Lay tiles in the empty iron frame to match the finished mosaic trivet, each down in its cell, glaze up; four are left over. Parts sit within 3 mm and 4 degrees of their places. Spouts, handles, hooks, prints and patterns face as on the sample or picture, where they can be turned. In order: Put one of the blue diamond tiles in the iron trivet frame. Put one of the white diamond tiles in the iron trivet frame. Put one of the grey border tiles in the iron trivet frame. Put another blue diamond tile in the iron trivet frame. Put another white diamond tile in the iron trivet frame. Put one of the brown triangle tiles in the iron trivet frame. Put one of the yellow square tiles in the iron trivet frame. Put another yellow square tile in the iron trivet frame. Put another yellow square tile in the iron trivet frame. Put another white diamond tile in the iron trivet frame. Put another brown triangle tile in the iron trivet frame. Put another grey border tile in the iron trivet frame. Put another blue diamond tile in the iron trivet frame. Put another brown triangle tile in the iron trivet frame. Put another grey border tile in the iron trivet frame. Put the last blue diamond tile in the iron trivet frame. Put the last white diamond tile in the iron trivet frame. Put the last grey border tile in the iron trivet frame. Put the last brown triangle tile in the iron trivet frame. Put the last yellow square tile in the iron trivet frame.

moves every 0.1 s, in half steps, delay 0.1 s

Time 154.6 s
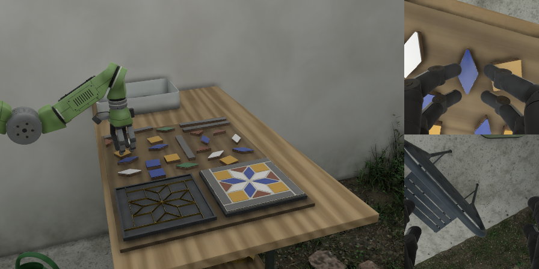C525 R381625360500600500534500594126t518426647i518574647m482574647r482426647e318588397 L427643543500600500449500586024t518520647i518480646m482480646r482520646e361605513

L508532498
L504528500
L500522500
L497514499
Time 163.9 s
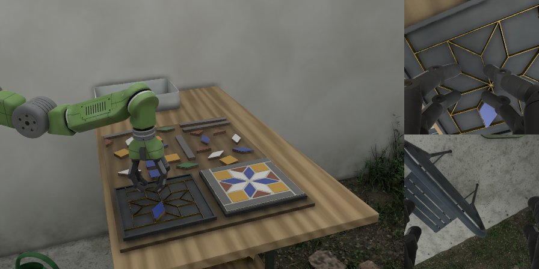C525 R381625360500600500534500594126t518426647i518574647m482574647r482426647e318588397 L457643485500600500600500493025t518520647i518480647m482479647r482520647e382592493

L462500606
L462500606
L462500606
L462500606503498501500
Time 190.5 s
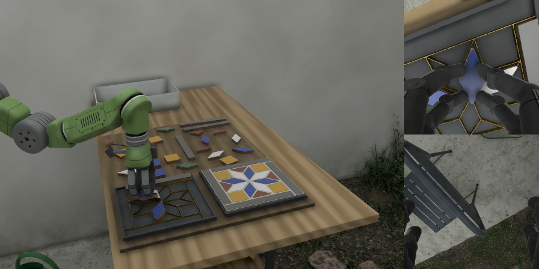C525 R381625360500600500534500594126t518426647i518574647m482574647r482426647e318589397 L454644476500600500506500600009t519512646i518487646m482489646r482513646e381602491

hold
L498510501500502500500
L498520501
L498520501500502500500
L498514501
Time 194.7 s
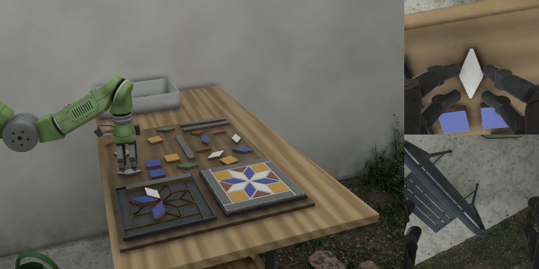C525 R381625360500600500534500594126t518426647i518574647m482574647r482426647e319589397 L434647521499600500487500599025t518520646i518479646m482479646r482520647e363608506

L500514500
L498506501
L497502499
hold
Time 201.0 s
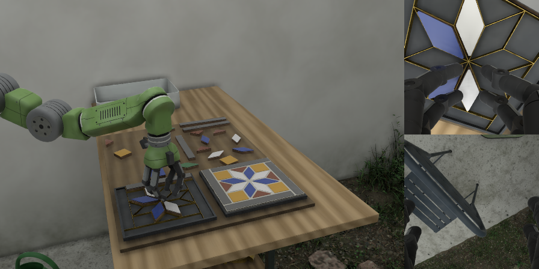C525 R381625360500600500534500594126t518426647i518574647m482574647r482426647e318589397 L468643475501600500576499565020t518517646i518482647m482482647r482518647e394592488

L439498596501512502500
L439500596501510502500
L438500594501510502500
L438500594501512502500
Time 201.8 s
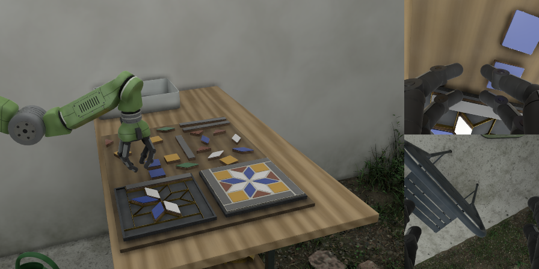C525 R381625360500600500534500594126t518426647i518574647m482574647r482426647e319589397 L442642516501600499586499552020t518517646i518482647m482482647r482518647e370602505

L440502593501512502500
L440500593501510502500
L440500593503510501500
L440500593503512501500
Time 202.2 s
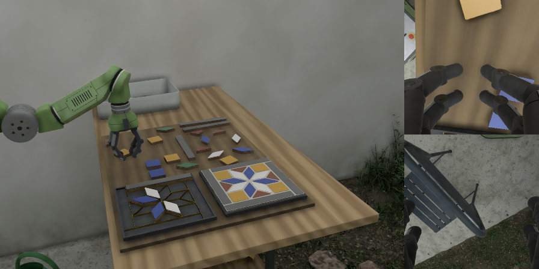C525 R381625360500600500534500594126t518426647i518574647m482574647r482426647e319589397 L430642535501600499590500545020t518517646i518482647m482482647r482518647e361602510

L438500594501512502500
L438498594501510502500
L440500593503510501500
L440504593503510501500
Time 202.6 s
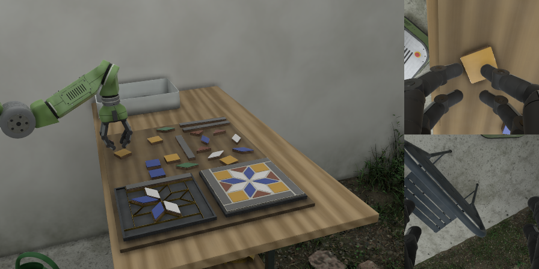C525 R381625360500600500534500594126t518426647i518574647m482574647r482426647e319589397 L417642556500600499593500537020t518517646i518482647m482482647r482518647e356601514

L441506591501510502500
L445512586501512502500
L450514575502512499500
L464514555502508499500
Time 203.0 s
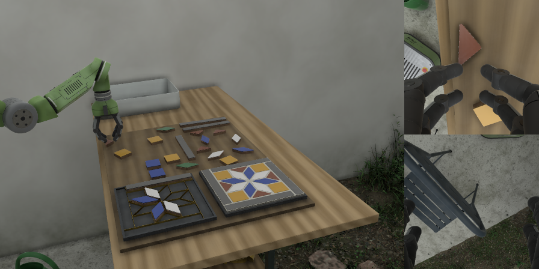C525 R381625360500600500534500594126t518426647i518574647m482574647r482426647e319589397 L405645575500600499596500529020t518517646i518482647m482482647r482518647e354600520

L477508535503506501500
L488504515
hold
L497498499
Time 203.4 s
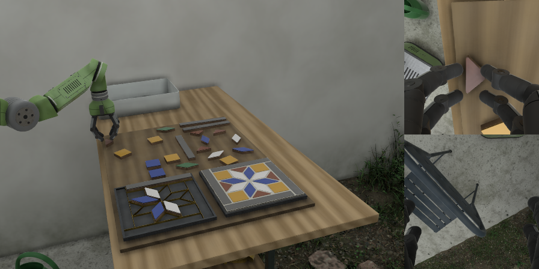C525 R381625360500600500534500594126t518426647i518574647m482574647r482426647e319589397 L401647581500600500597500525020t518517646i518482647m482482647r482518647e353600523

hold
L497500499
L498508497
L500518496
L500520496500498500500
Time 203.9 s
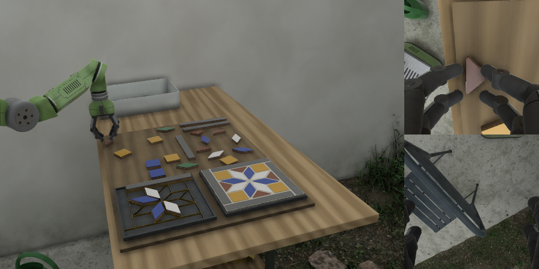C525 R381625360500600500534500594126t518426647i518574647m482574647r482426647e319589397 L401647581500600500597500525020t518517646i518482647m482482647r482518647e353600523

L499514498
L497508499
hold
hold
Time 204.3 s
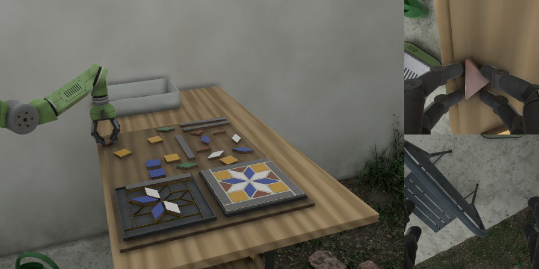C525 R381625360500600500534500594126t518426647i518574647m482574647r482426647e319589397 L401651581500600500597500526020t518517646i518482647m482482647r482518647e353602523

hold
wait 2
L498498497
hold
hold
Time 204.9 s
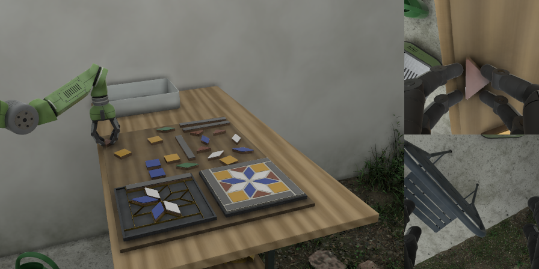C525 R381625360500600500534500594126t518426647i518574647m482574647r482426647e319589397 L401651580500600500596500526020t518517646i518482647m482482647r482518647e353602522

hold
Lt500496501i500505500m500506500r500494500
hold
Lt500495500i500506500m500506500r500493500
Lt500499499i500503499m500501499r500493499
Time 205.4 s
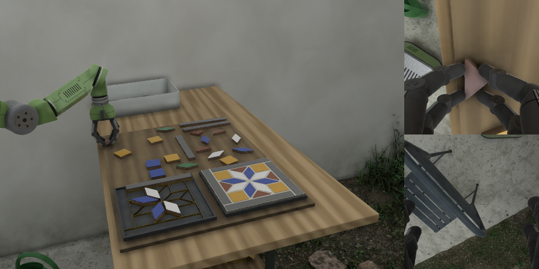C525 R381625360500600500534500594126t518426647i518574647m482574647r482426647e319589397 L401651580500600500596500526014t518515647i518485647m482486647r482513647e353602522

Li500501499r500493499
Lt500496498i500505498m500506498r500496498
Lt500492497i500510496m500512496r500493496
Li500511496m500512496r500492496
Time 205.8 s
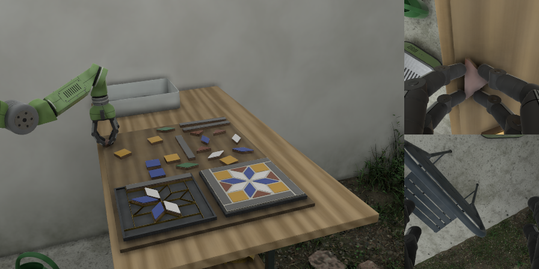C525 R381625360500600500534500594126t518426647i518574647m482574647r482426647e319589397 L401651580500600500596500526011t518513646i518486647m482486647r482510647e353602522

Lr500492497
Lt500496499r500492497
Lt500494498i500508497m500509497r500490496
Li500509497m500510496r500489495
Lt500493497i500511496m500511495r500488494
L498500501m500512495r500487494
L498488501
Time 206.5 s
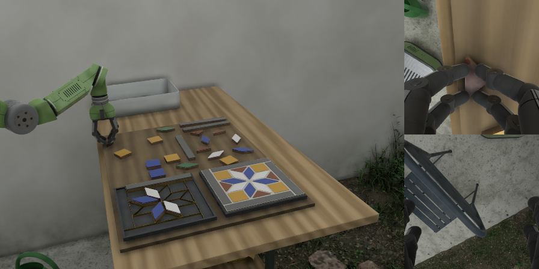C525 R381625360500600500534500594126t518426647i518574647m482574647r482426647e319589397 L401651580500600500596500526004t519510646i518490645m482490646r482509646e353602522

L498468501
L502458492499506498500t500496498i500507497m500508497r500491496
L509460480499514498500
L522472460500524500500
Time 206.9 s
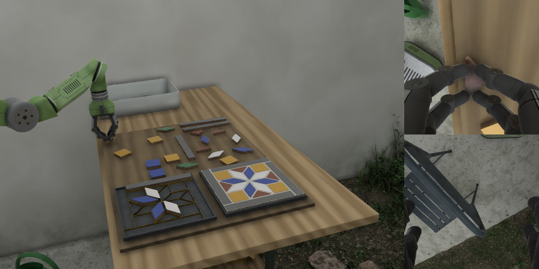C525 R381625360500600500534500594126t518426647i518574647m482574647r482426647e319589397 L402645580500600500597500525004t519510645i518490646m482490646r482509646e353600523

L538480439500530500500
L546488427500534500500
L550494422500536500500
L550498422500538500500
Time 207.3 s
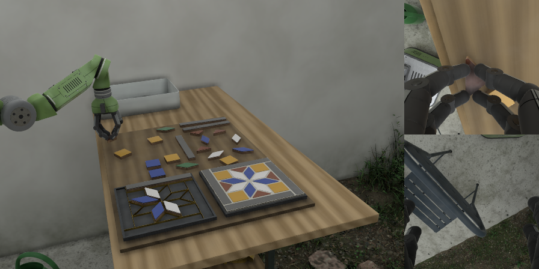C525 R381625360500600500534500594126t518426647i518574647m482574647r482426647e319589397 L409641569500600500600500504004t519510645i518490646m482490646r482509646e354598518

L549498423499538498500t499495498i500508496m500509496r500490495
L547500424497536499500t499496499i500507497m500508497r500491496
L549498423499536498500i500508497
L549498423500536500500i500507497
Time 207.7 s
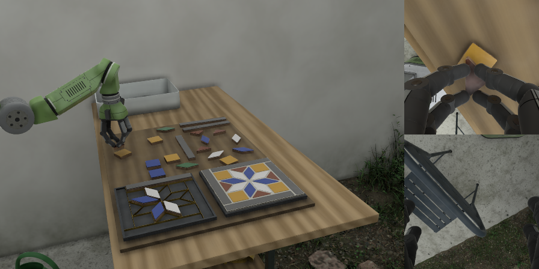C525 R381625360500600500534500594126t518426647i518574647m482574647r482426647e319589397 L420641552500600500597500477004t519510645i518490646m482490646r482509646e356597514

L549498423500536500500
L550498425499536498500t499494498i500509496m500510496r500489495
L550498425499536498500t499495498i500508497m500508497r500490496
L549498423499536498500i500509496m500510496r500489495
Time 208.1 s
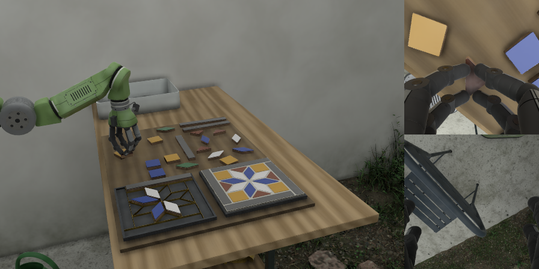C525 R381625360500600500534500594126t518426647i518574647m482574647r482426647e319589397 L431641536500600501587501452003t519510646i518490646m482490646r482509646e361596510

L549498423499536498500t499494497i500510495m500511495r500488494
L549498423497536499500t499493497i500511495m500512495r500487494
L549498423497536499500
L548498426499536498500
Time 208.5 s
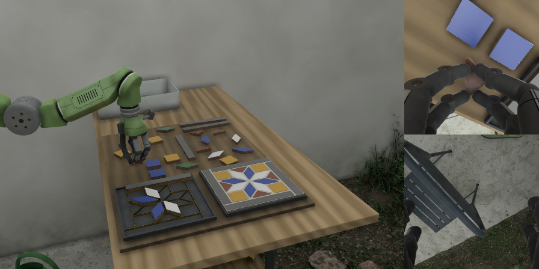C525 R381625360500600500534500594126t518426647i518574647m482574647r482426647e319589397 L442641519500600500571500430003t519510646i518490646m482490646r482509646e368595506

L548500426499536498500
L546504427499536498500
L543508433499536498500
L533508447499532498500
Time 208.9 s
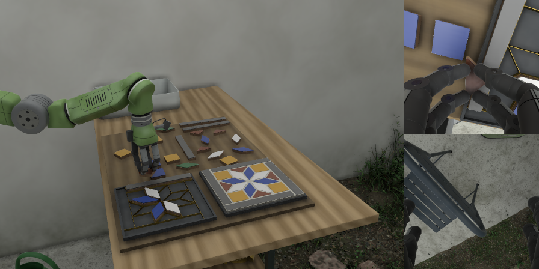C525 R381625360500600500534500594126t518426647i518574647m482574647r482426647e319589397 L453642503499600500550500413003t519510646i518490646m482491646r482509647e378592501

L522504463499526498500
L512502481499516498500
L503500493t499496498i500507497m500508497r500491496
hold
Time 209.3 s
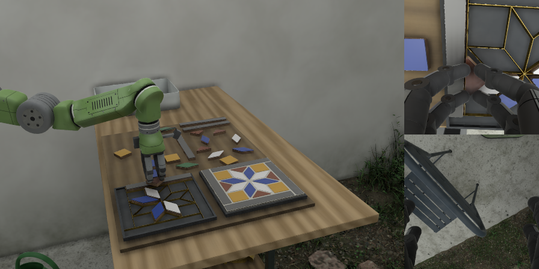C525 R381625360500600500534500594126t518426647i518574647m482574647r482426647e318589397 L459643494499600500532500405003t519510646i518490646m482491646r482509647e383590498

hold
hold
hold
L499498503
L498498504
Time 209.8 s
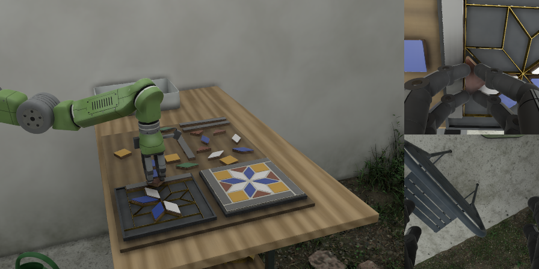C525 R381625360500600500534500594126t518426647i518574647m482574647r482426647e318589397 L459643494500600500532500405003t519510646i518490646m482490646r482509647e383590498

hold
hold
hold
L496510498502502499500
L495520496502504499500
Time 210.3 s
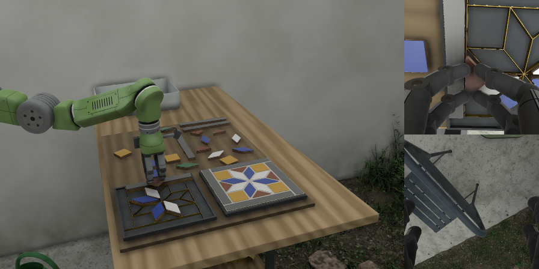C525 R381625360500600500534500594126t518426647i518574647m482574647r482426647e318589397 L459643494500600500532500405003t519510646i518490646m482490646r482509647e383590498

L496522498
L497516499
hold
hold
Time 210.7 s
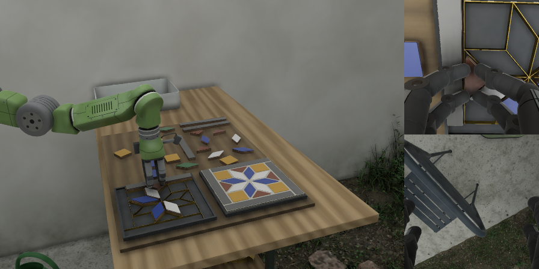C525 R381625360500600500534500594126t518426647i518574647m482574647r482426647e318589397 L459648494500600500531500405003t519510646i518490646m482490646r482509647e382592498

hold
L498500501t499498499i500504498m500505497r500494497
Lt499509501i500493500m500493500r500506500
Lt499520501i500481501m500481501r500520500
Lt500522501i500477501m500477501r500524501
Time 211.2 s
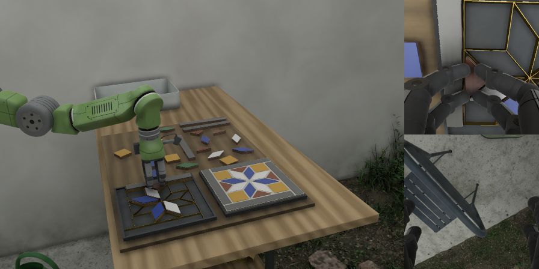C525 R381625360500600500534500594126t518426647i518574647m482574647r482426647e318589397 L459648494500600500531500405011t518515646i518488645m482488646r482511646e382593498

Lm500481500r500523500
Li500490500m500486500r500516500
Li500496500r500511499
Lm500496500
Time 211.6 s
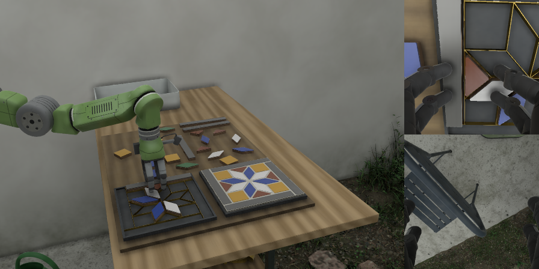C525 R381625360500600500534500594126t518426647i518574647m482574647r482426647e319589397 L459648494500600500531500405049t518533647i518468646m482467646r482534646e382592498

Li500498500r500500501
Lm500500501r500495501
L497496499r500494501
L498490501m500502500r500494500
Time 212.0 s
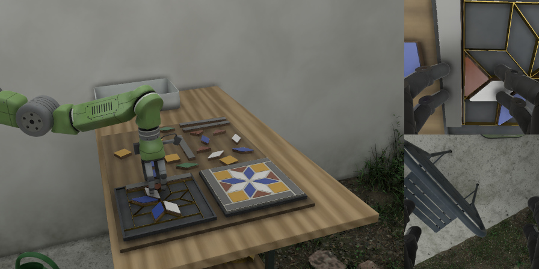C525 R381625360500600500534500594126t518426647i518574647m482574647r482426647e319589397 L459648494500600500531500405051t518533647i518466646m482464646r482539647e382592498

L497482511i500501500m500502500
L493476528500498500500m500502500
L490478556498496501500
L488482587500494500500
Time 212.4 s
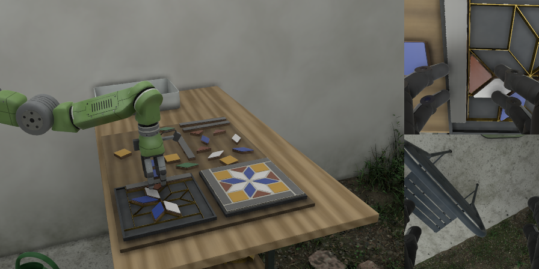C525 R381625360500600500534500594126t518426647i518574647m482574647r482426647e319589397 L458645496500600500531500405051t518533647i518466646m482466647r482533647e382591499

L485490605500494500500
L484494611500494500500
L484498611500494500500
L486498610502494499500
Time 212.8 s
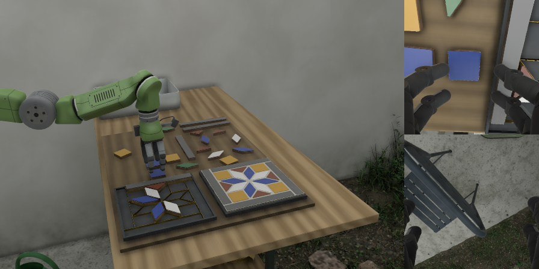C525 R381625360500600500534500594126t518426647i518574647m482574647r482426647e318589397 L456642517500600500535500406051t518533647i518467646m482466647r482533647e380590507

L485498608502494499500
L485498608501494502500
L483498609501494502500
L484498611502494499500
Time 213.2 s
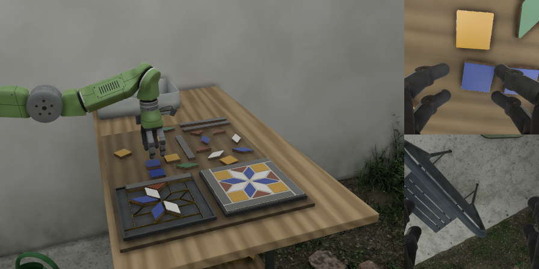C525 R381625360500600500534500594126t518426647i518574647m482574647r482426647e319589397 L453643544500600499540499408051t518533647i518467646m482466647r482533647e381588519

L484500611502494499500
L485504608502494499500
L486508603502494499500
L486512596502494499500
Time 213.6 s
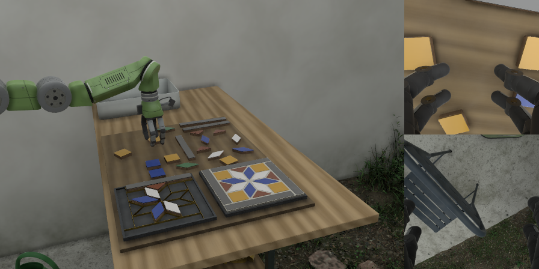C525 R381625360500600500534500594126t518426647i518574647m482574647r482426647e319589397 L450643564500600499543499410051t518533647i518467646m482466647r482533647e383586528

L488512576502494499500
L489510551502494499500
L493506528
hold
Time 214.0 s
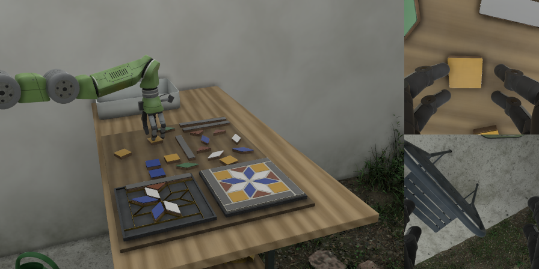C525 R381625360500600500534500594126t518426647i518574647m482574647r482426647e319589397 L448646581500600499547499412051t518533647i518467646m482466647r482533647e385583537

hold
hold
hold
L497498499
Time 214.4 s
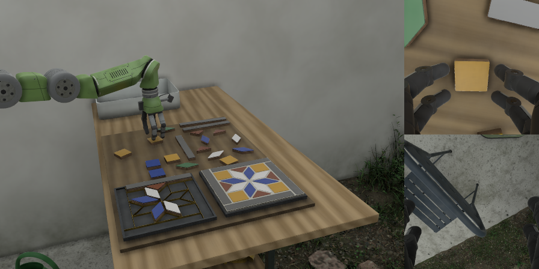C525 R381625360500600500534500594126t518426647i518574647m482574647r482426647e319589397 L448647583500600500548500412051t518533647i518467646m482466647r482533647e385582537

hold
L496496498
hold
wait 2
L496510498
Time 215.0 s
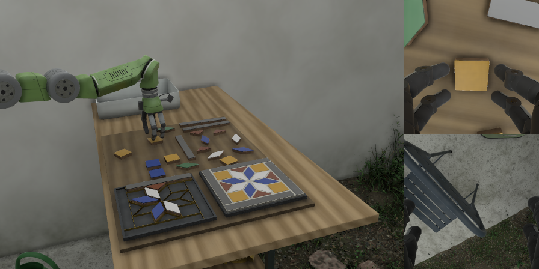C525 R381625360500600500534500594126t518426647i518574647m482574647r482426647e319589397 L448646583500600500548500412051t518533647i518467646m482466647r482533647e385583537

L493520497
L493520497
L496514498
L497506499
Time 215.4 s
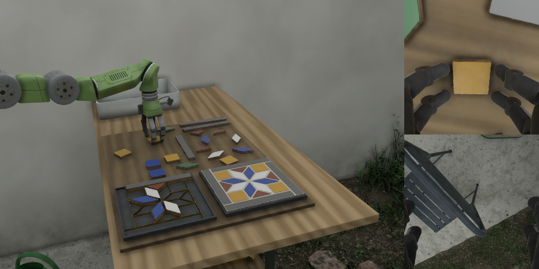C525 R381625360500600500534500594126t518426647i518574647m482574647r482426647e319589397 L447650582500600500548500412051t518533647i518467646m482466647r482533647e384584537

hold
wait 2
Lt500494500i500505500m500506500r500494500
Lt500489500i500511500m500512500r500489500
Lt500495499i500506499m500507499r500494499
